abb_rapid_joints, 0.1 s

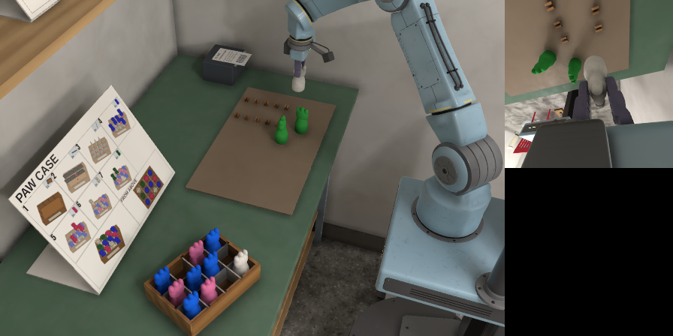R joints 42 41 12 87 -27 61 -40, 531 -328 978, 1 -1 -100, -6 -100 1, 23. Torso joints 542. Base. Camera 202 998 1866, 24 -69 -68, -94 -34 1
MoveAbsJ [42.3,40.9,12.1,87.3,-26.9,61.1,-39.7], vmax, fine, tool0;
g_MoveTo 22.6;
Set_torso [541.9];
Set_base [0.0,0.0,0.0];

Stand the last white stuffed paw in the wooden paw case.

MoveAbsJ [40.2,37.8,15.5,92.8,-28.3,59.3,-38.0], vmax, fine, tool0;
g_MoveTo 18.8;
Set_base [0.0,0.2,0.0];
